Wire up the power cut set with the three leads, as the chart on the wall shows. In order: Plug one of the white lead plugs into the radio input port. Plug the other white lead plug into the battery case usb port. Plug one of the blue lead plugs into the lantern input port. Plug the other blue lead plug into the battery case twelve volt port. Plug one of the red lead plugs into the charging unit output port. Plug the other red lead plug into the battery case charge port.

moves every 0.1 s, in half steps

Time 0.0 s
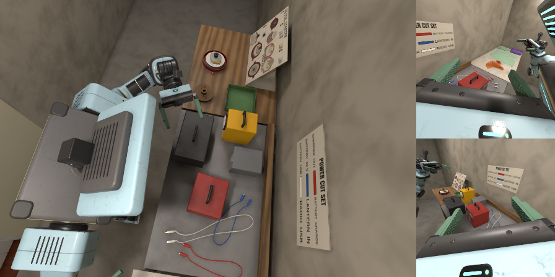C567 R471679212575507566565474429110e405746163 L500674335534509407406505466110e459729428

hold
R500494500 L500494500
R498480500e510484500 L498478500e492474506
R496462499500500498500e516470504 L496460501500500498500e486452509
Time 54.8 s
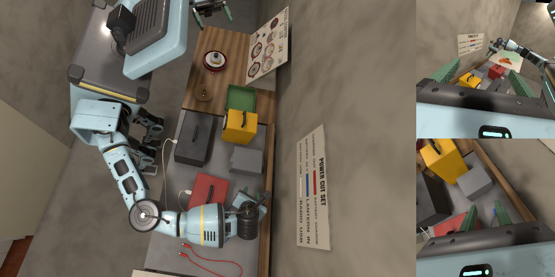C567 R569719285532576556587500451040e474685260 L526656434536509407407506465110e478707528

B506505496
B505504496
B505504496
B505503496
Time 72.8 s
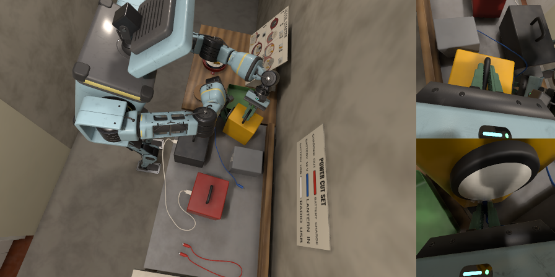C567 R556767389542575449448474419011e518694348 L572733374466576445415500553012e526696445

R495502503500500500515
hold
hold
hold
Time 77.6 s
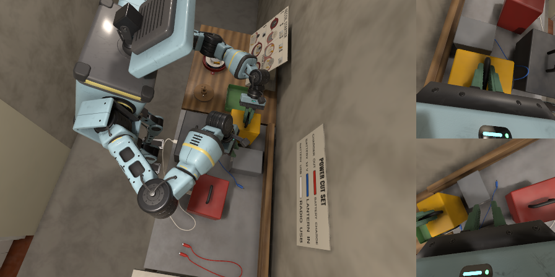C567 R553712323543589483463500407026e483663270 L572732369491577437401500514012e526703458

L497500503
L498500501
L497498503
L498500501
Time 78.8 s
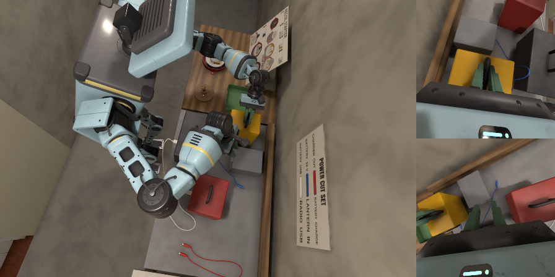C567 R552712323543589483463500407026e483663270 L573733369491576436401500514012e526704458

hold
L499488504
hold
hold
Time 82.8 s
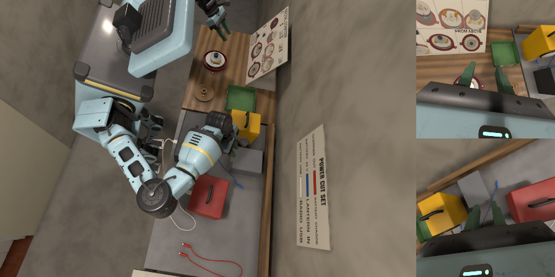C567 R552712323543588483463500407026e483663270 L547709482564571471459500409045e454681544

L476492595498468500500e412448500
L482492576500476500500e433460497
L490498543502486500500e466478496
L497498514e488494499
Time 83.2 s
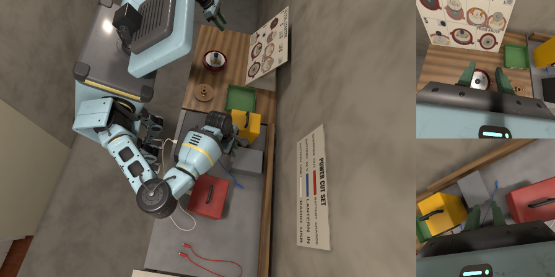C567 R552712323543588483463500407026e483663270 L543708495568571481473500404045e440673543

Le500500500
L502500500500500500500
hold
L500500500 B498497502
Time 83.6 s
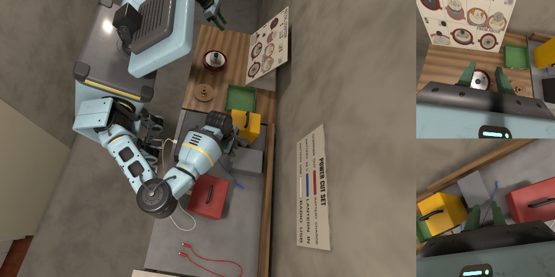C567 R552712323543588483463500407026e483663270 L544708495568571481473500404045e440673543

B493493506
B488488511
B484483515
B480477518
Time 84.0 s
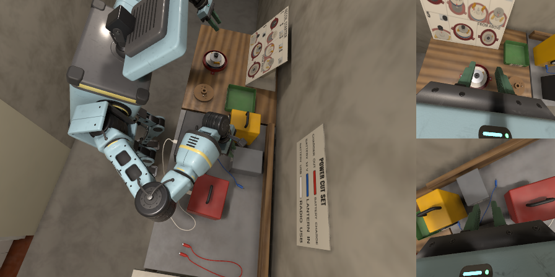C567 R549712323544588484466500406026e482663267 L534708494569571483477500403045e431673539

B476473522
B473470525
B470467528
B468465529
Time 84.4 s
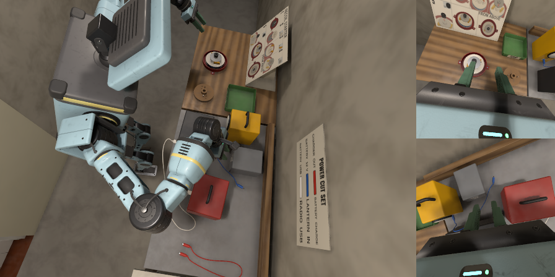C567 R542712319545588488474500404026e480663259 L514708489570571489484500401045e409673527

B467463531
B466462532
B466462532
B466462531
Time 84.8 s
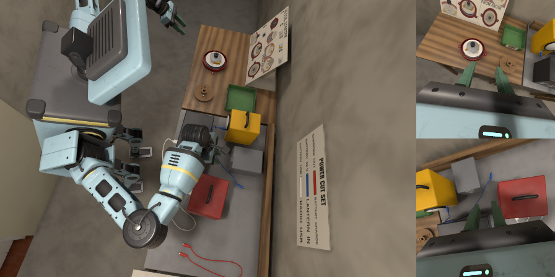C567 R533712315546588492483500401026e477663250 L490708481571571496494500400045e381673509

B467464530
B469466528
B472469526
B475471524
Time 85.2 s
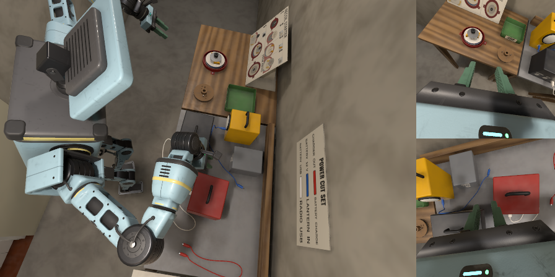C567 R526712310546588496491500400026e476663240 L469708472571571501502500400045e358673491

B478475521
B482480517
B486485513
B491490509
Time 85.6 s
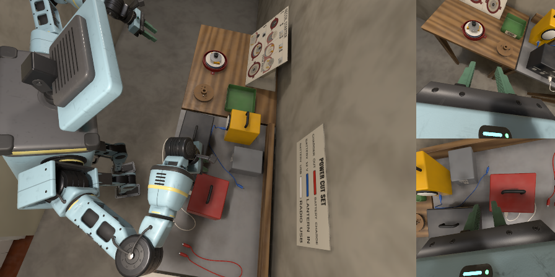C567 R523712307547588498496500400026e475663235 L458708467571571505506500400045e344673479

B496496504
hold
hold
hold
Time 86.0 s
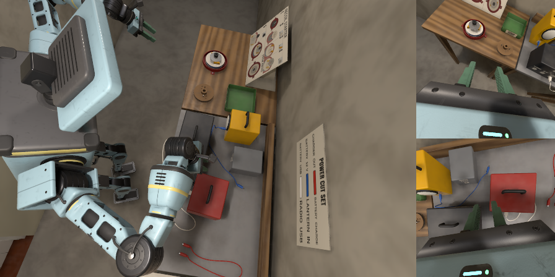C567 R523712308547588498496500400026e475663234 L457708467570571505507500400045e343673477

hold
R511504496501500502514
R528508494
R553514492503502507500
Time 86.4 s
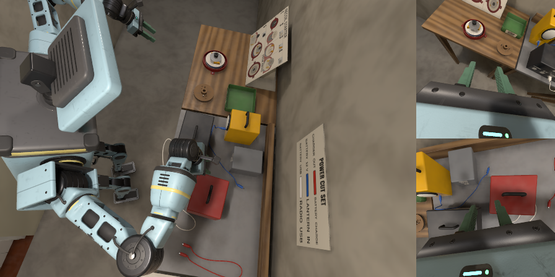C567 R526713307545589499496501400040e476664234 L457708466570571505507500400045e343673477

R573520488504502509500
R588524486506502512500
R592526483506500512500
R592528483506500512500e521514532
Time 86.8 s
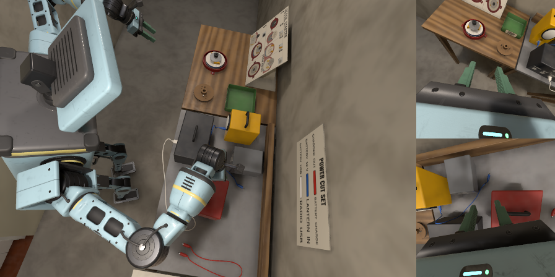C567 R545718303537593502495504400040e479668238 L457708466570571505507500400045e343673477

R592532484506502512500e523512540
R585542487506502512500
R574556491506502512500
R565568493506502510500
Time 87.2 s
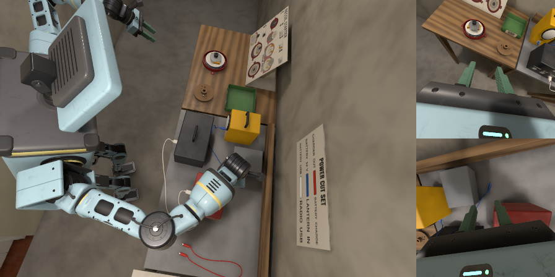C567 R562729300528596505493507401040e485673248 L457708466570571505507500400045e343673477

R557578495506502510500
R546580496506502510500
R537580500504500507500
R522574501503500505500
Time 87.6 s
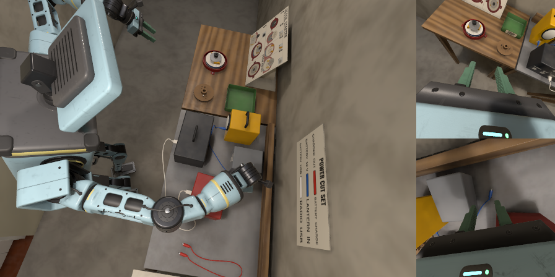C567 R571743300522597508491510401040e490683260 L457708466570571505507500400045e343673477

R512570501
R506562499
R502556500
R502540500
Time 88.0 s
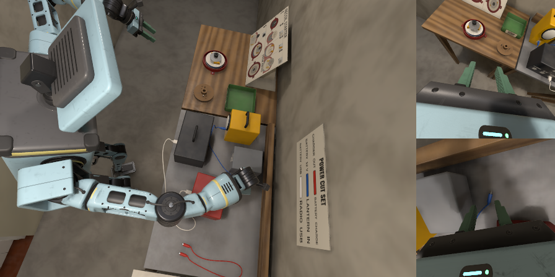C567 R572758300521597509491511401040e491690265 L457708466570571505507500400045e343673477

R500524500
R500512500
hold
hold
